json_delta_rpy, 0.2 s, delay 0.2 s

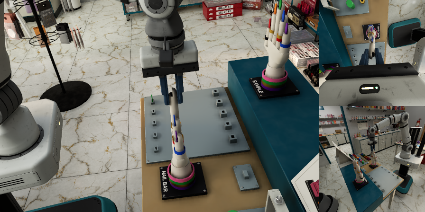R 523 -249 261, 0 0 -100, -99 14 0, 18. Camera 430 -781 649, 9 79 -60, 97 -20 -12

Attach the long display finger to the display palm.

{"arm": {"position": {"x": 0.7, "y": -1.2, "z": -12.4}, "rotation": {"roll": -0.2, "pitch": -0.5, "yaw": 0.0}, "grip": 0.11}}
